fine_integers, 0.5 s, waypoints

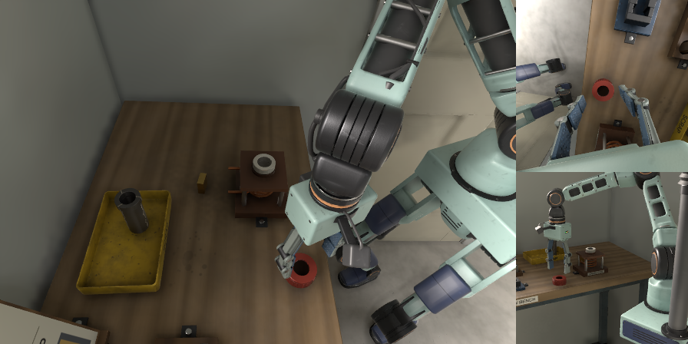R 506 42 77, -1 0 -100, 100 8 -1, 76. Camera 702 217 561, -29 -58 -76, -92 38 6
50574,4195,7694,-21297,-23004,155,7626

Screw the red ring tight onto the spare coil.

50715,3746,2843,-21339,-23033,-9,7627
